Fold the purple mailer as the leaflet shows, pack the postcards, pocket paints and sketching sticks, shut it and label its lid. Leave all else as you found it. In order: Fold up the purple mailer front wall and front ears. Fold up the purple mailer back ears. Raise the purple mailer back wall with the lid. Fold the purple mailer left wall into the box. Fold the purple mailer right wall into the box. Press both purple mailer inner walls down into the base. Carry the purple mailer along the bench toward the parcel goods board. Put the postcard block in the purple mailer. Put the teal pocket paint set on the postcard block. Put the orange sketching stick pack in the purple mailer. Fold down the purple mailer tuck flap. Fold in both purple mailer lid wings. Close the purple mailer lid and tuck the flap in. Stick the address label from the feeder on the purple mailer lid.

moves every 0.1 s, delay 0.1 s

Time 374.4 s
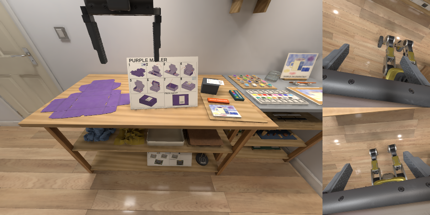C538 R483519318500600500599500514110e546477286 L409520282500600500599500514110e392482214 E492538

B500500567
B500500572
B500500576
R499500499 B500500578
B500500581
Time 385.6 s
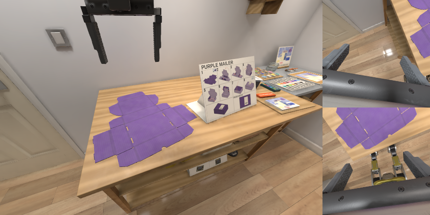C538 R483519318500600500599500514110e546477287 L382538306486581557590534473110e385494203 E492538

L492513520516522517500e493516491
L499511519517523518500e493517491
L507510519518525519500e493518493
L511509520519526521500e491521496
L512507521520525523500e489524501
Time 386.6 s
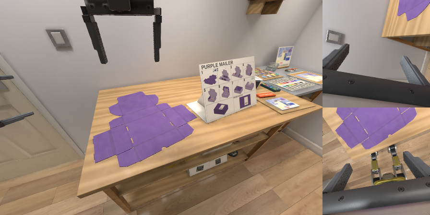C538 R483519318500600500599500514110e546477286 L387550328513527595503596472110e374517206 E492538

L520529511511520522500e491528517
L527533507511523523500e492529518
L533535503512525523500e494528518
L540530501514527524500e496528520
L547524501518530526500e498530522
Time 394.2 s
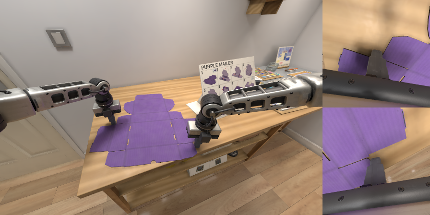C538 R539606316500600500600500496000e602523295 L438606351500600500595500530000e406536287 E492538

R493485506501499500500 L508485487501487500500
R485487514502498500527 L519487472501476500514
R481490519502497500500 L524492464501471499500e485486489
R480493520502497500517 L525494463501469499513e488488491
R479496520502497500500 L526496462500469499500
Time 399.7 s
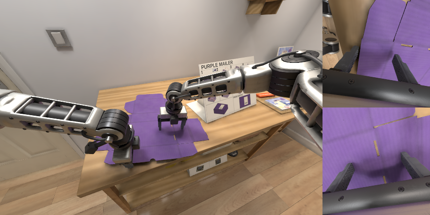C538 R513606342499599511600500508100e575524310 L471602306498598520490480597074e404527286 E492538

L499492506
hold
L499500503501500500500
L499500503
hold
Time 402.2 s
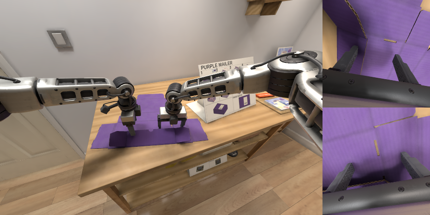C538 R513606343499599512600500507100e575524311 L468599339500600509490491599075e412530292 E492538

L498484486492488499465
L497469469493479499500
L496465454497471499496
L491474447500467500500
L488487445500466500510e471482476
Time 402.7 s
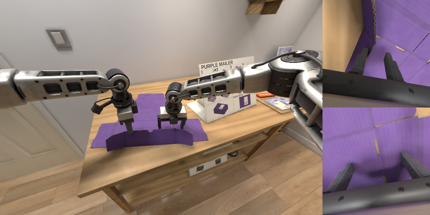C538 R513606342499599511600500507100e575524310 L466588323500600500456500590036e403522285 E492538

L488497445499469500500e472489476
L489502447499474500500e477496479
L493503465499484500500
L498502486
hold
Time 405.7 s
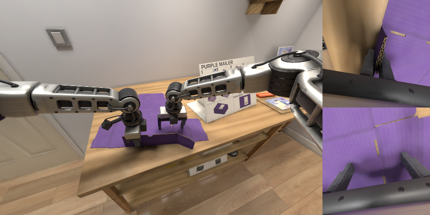C538 R513605342499599511600500507100e575524310 L475602318500600500492500600011e412529291 E492538

hold
L500500501500500500500
hold
L499499500500501500529
L494486498500506500500
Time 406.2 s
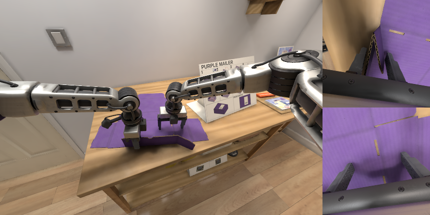C538 R513605342499599511600500507100e575524310 L475601318500600500493500600069e411529290 E492538

L486471498500512500511
L475461504500523500500
R502511498 L468460512499532500496e479481484
R502500498 L471472524499534500500e488487490
R503489499499498500490 L477487534500533499492
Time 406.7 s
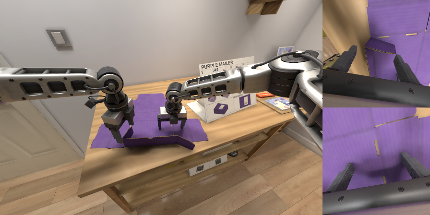C538 R513606341500599511600500508100e575524310 L463584323500600500537500593076e403521284 E492538

R510481509498499501500 L480498538501533499500
R518479519498500501490 L481502539501532499496
R521482525497500501500 L482507540501532499500
R520485527496500501490 L483510540501532499496
R517488529496501501500 L484514539502533499500
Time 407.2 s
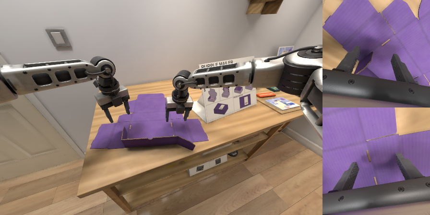C538 R521596351497600506600502508070e580522308 L453586343503600500582498557064e406526287 E492538

R515491531496501501490 L485517538502533499496
R510495534497500501500 L486519538501532499500
R506499533497500501500 L488519535501530499500
R502501521 L493513522501519500500
R501501507 L497505508501507500500
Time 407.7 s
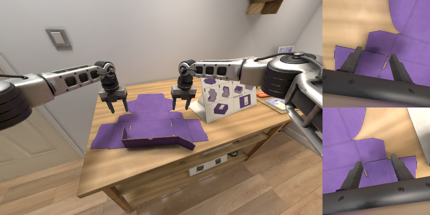C538 R526594366495600499600505507060e573526310 L446594361505600499599495509060e419534293 E492538

hold
hold
hold
hold
L501500499
hold
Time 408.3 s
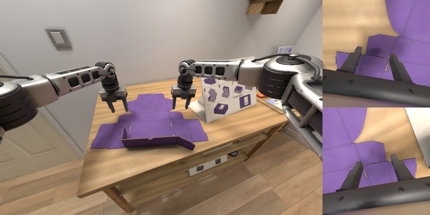C538 R526594366496600500600504507060e573526311 L446594361505600500600495508060e419534294 E492538

hold
hold
R499511500500500501500 L500511499501500500500
R499522500 L501521498
R499528499499500501500 L501527498
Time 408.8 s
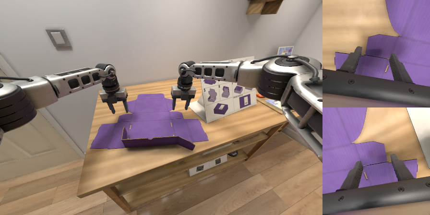C538 R526598367495600500600505507060e573528311 L447599361505600500600495508060e418536293 E492538

R498526499499500501500 L501524499
R498519500 L501518499
R498511500e497503500 L502511500
R496505500e495499501 L505505501
R492503499 L508503501500501499500
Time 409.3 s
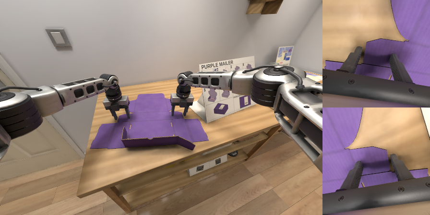C538 R525606367495600500600505507061e571532312 L447606361504600501600496508060e419540294 E492538

R491502499 L509502501
L507502501500500499500
R496499499500500497500 L505499501500500503500
R495496499501500492500 L505496500500500508500
R495494499501500488500 L506494500499500512500
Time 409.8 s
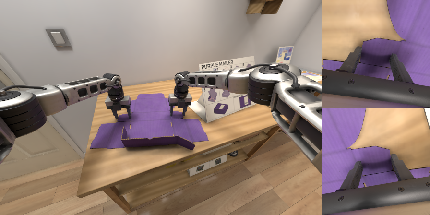C538 R524605366502600500600498507061e567531312 L448605360498600500600502508061e422538295 E492538

R494492499501499486500 L507493500499500514500
R493491499501499486500 L507491501499500515500
R492491499501500487500 L508491501499501514500
R491491499501500489500 L509491500499501510500
R492492499 L509492500500501505500
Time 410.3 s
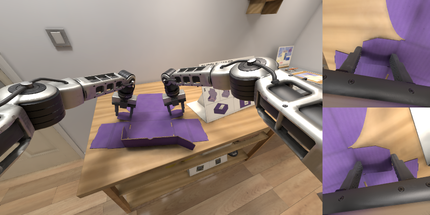C538 R523601366528596502596472506061e553528313 L450601361471596498596529507061e435536298 E492538

R498498500499499507500 L503498500501500493500
R504504500498500519509 L496505499501500481509
R506508500497500529500 L494508499502501470500
R506506500498500533500 L494506499502501467500
R504503501499500522500 L495503500502500478500
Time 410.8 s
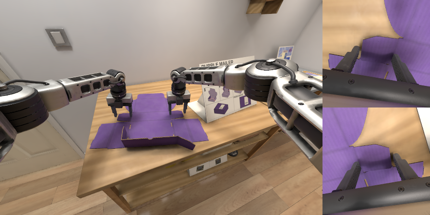C538 R524602366493600499599507507070e571530311 L448602360506600501600493507070e419538293 E492538

hold
R499500500500500501500
hold
hold
hold
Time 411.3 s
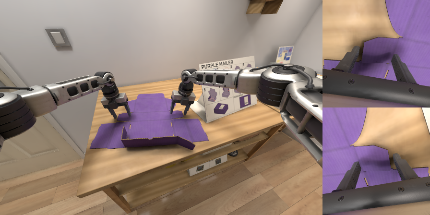C538 R525603366486599499599514507070e575532311 L448603360513599501599487507070e416539292 E492538

R498505499 L502504501500499500500
R496508499 L504507501499499499500
R494507499 L506506501
R493502500 L507502501500500500500
R494498499 L506498500
R495493499 L504493500
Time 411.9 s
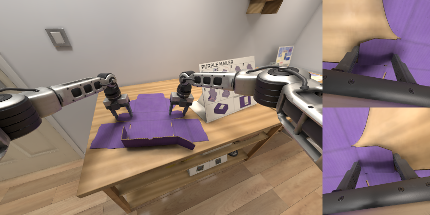C538 R522605366486599499599514507071e573533311 L450605361514599501599486508071e418540293 E492538

R492483499499499503500 L508484501500500498500
R487476499499499505500 L513476501500500495500
R482474498499500505500 L519474501501501494500
R477477498500500505487 L523477502501501495487
R475482498 L524483502
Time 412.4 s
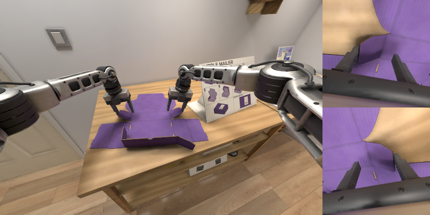C538 R516593366481598498598519507059e572529311 L457593361519598502598481507059e419536294 E492538

R476489498500500500482e482491503 L525489502500500500483
R478496498500500500500 L522496502500500500500
R480502499500500502484 L519502502500500498483
R484510500499500505500 L516509503500499494500
R485514502499500508496 L515514504501500491496
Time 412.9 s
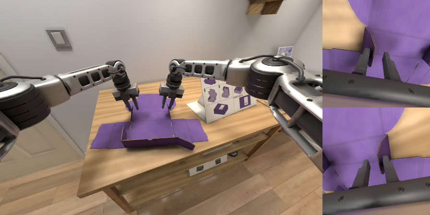C538 R505592365478598498597522507026e564529313 L467592362521598501597479508026e426536296 E492538

R486518502499500511500 L514518504501500489500
R485520502499500513500 L515520504501500488500
R488523501500500509500 L513522503501500491500
R491520500500500504500 L509520501
R498501501500500497500 L502501499500500503500
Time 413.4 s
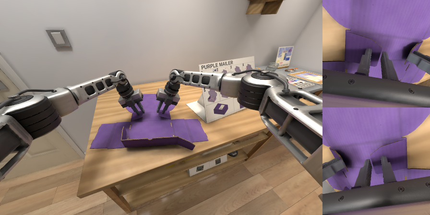C538 R498603365462593497592538507022e564538313 L474602364538592503592462507022e427544295 E492538

R504483503501500491503 L495483496499500509503
R513475507501500486500 L486475494499500514500
R522477508502500483497 L479477491499500517540
R531488509502500480500 L479484486498500519540
R537497510501500479500 L481492480499500518540
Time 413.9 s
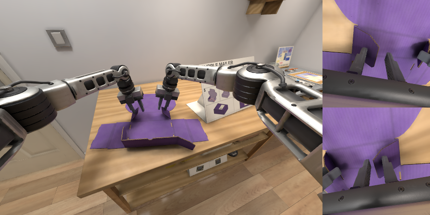C538 R505594368483599499598517507025e558529313 L468594361517599502598483508065e426535296 E492538

R525500506501500486500 L487503473503500513535e476483492
R509500502 L492512468507499508500e466490487
L499517464508499504500e467497486
R500500500500500500480 L507520462e478501490
L510521465e486505493
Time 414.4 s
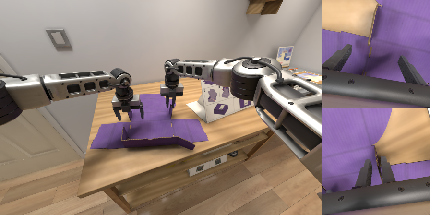C538 R513594370500600500600500507002e556528313 L465599343499599511600500508100e412530290 E492538

L507520475
L503519486
L500516494
L500511499
hold
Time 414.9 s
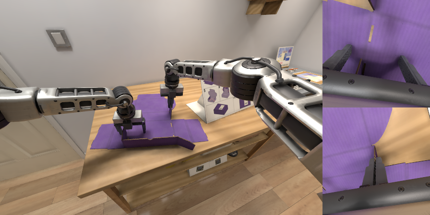C538 R513594370500600500600500507002e556528313 L466606336499599511600500508100e409534290 E492538

hold
R500498498503500500507
R500494494507500500500
R501491488511500501500
R501489484512500501500
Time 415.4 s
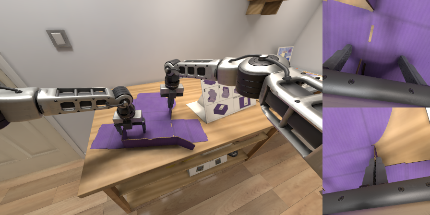C538 R513593369500600508600500507002e564524312 L466606336499599511600500508100e409534290 E492538

R501490480511500501500e526477491
R500492477510499502507
R499495474509499502500
R499498474508499501500
R499503474505499501500
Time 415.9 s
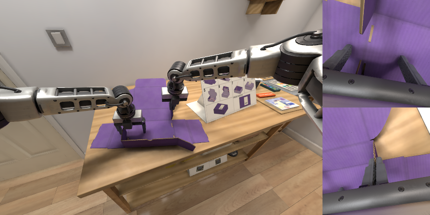C538 R515589358498595531600500506003e576514308 L466606335499599510600500507100e409534290 E492538

R499507474
R500511475
R499514478496498500500
R499516481493498500500
R499518484490499500500
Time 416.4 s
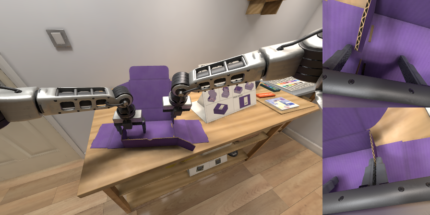C538 R515592346498594533600500507003e579514306 L466606336499599511600500507100e409534290 E492538

R499519489488499500500
R498519496487499499500
R498519500487499499500
R498519502487499500500 L498510500499499500500
R499520502487499499500
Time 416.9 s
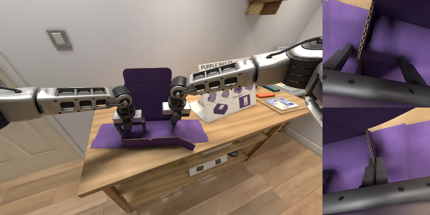C538 R515600342499599513600500506003e577519309 L466606336499599511600500508100e409534290 E492538

R499521502488499499500
R499521502492499500500
R499520502
R499516502
hold
